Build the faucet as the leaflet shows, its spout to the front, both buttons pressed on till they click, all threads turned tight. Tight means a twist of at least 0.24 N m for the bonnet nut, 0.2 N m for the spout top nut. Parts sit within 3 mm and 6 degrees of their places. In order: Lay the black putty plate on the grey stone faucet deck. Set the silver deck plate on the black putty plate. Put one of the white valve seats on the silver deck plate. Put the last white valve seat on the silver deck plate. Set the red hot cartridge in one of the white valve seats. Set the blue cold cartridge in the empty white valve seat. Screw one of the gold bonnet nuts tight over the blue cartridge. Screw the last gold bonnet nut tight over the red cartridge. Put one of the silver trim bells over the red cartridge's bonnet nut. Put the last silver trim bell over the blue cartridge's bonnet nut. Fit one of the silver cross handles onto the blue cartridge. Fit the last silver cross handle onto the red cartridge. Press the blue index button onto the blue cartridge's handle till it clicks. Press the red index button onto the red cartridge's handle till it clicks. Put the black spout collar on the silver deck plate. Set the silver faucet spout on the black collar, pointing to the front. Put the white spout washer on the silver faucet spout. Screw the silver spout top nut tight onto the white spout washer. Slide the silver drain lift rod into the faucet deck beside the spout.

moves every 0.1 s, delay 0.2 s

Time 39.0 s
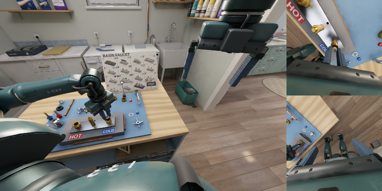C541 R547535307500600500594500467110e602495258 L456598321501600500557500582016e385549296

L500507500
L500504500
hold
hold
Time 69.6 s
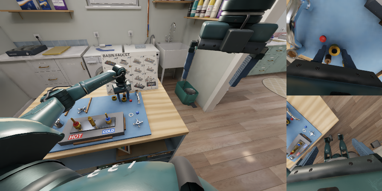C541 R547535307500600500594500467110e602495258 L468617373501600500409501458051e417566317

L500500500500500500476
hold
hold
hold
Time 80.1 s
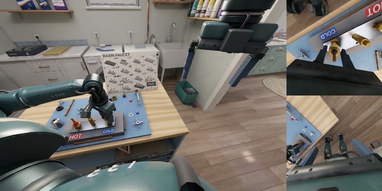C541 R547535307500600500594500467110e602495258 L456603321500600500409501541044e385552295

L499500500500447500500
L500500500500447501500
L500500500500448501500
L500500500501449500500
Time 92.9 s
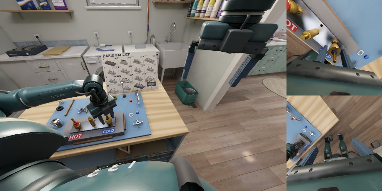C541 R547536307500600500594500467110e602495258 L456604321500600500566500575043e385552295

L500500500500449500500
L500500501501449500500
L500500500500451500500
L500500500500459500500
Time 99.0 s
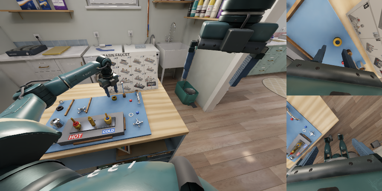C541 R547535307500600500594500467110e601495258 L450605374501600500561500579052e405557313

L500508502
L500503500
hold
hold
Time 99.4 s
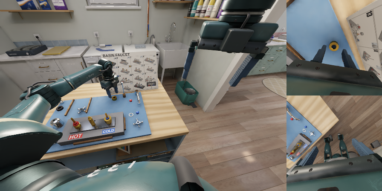C541 R547535307500600500594500467110e602495258 L449609377501600500553499585052e407559314

hold
L500504500
L500509500
L500514499
L500517499
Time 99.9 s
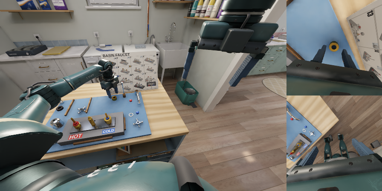C541 R547535307500600500594500467110e601495258 L449611377501600501553499585052e407559314

L500516500
L500512500
hold
L500501500
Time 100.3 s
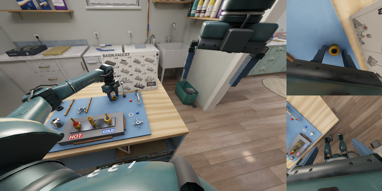C541 R547535307500600500594500467110e602495258 L449617377501600500553499585052e407562314

L500500500500500500476
hold
hold
hold
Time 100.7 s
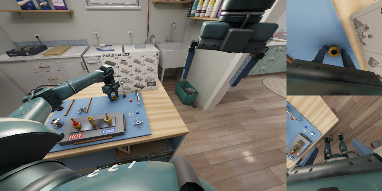C541 R547535307500600500594500467110e601495258 L449618377501600501553499585048e408562314

hold
hold
hold
L500500500500500500490
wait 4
L500492500
L499485498500497500500
L497480493500487500500
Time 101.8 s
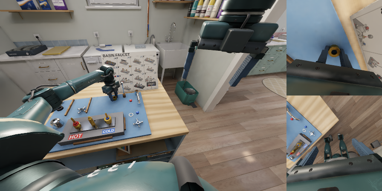C541 R547535307500600500594500467110e602495258 L449618377501600501553499585035e408562314

L494479488500477500500
L492482483500467500500
L489487479500460500500
L489490477500457500500
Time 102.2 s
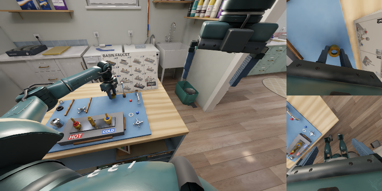C541 R547535307500600500594500467110e601495258 L448610374501600501537499593035e404560312

L489490477499457500500
L489490478499457500500
L489490478500456500500
L489490478500457501500
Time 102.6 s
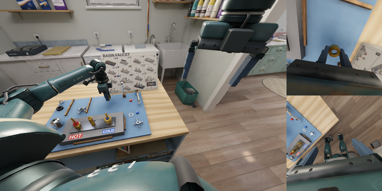C541 R547535307500600500594500467110e602495258 L443605364500600501475499597035e396557306

L489491477500457500500
L489491477500456500500
L489490478500457500500
L489490478500457500500
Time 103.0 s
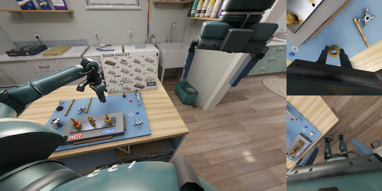C541 R547535307500600500594500467110e602495258 L438601354499600501420499560035e388553298

L490490477500457500500
L489490477499457500500
L489490478499457500500
L489490478500457500500
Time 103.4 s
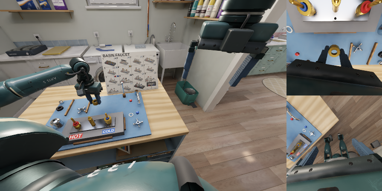C541 R547535307500600500594500467110e602495258 L433597344499600501400499499035e381547290

L489490477500457500500
L489490477500456500500
L489490477500456500500
L489490478500457500500
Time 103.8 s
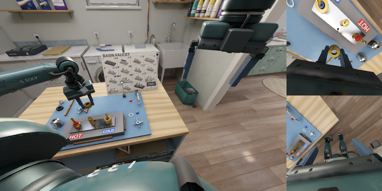C541 R547535307500600500594500467110e602495258 L428592334499600500421499438035e376538280

L489490478500457500500e495479472
L490490477500457499500e497482471
L490491478500458499500
L491495481499465500500
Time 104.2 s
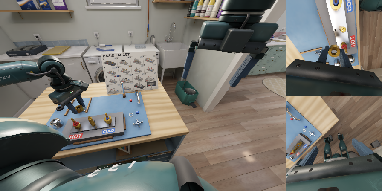C541 R547535307500600500594500467110e601495258 L423588324500600500476500403035e373527268

L493499486500472500500
L496505491500482500500
L498510496500493500500
L499508499500498500500
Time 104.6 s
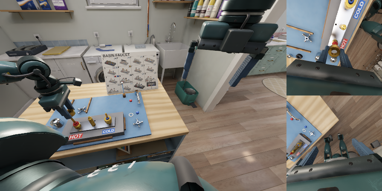C541 R547535307500600500594500467110e602495258 L420586316501600500530500405035e373520257

hold
hold
hold
hold
hold
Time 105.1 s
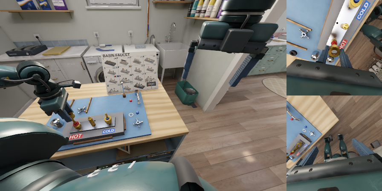C541 R547535307500600500594500467110e602495258 L419589314501600500537499407035e373519256

hold
L500500501
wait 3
L500505500
L500512500
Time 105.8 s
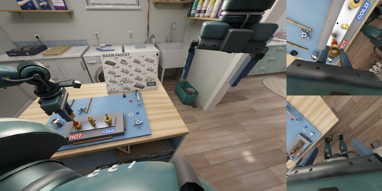C541 R547535307500600500594500467110e602495258 L419589315501600500537499407035e373519257

L500522500
L500527500
L500524500
L500517500
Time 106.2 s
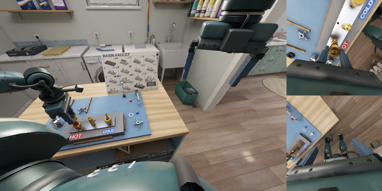C541 R547535307500600500594500467110e602495258 L419596315501600500537499407035e373519258

L500512500
L500509500
hold
L500506500499500500500
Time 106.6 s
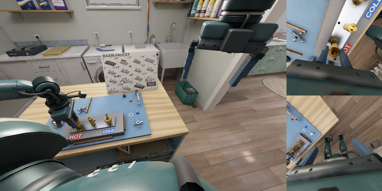C541 R547535307500600500594500467110e601495258 L419602315501600500537499407035e373521261

hold
hold
L500502500
L500500500
L500501500
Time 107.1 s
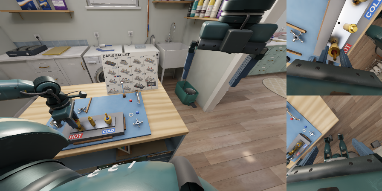C541 R547536307500600500594500467110e601495258 L419602315501600499537499407035e373521262

L500502500
L500504500
L500506500
hold
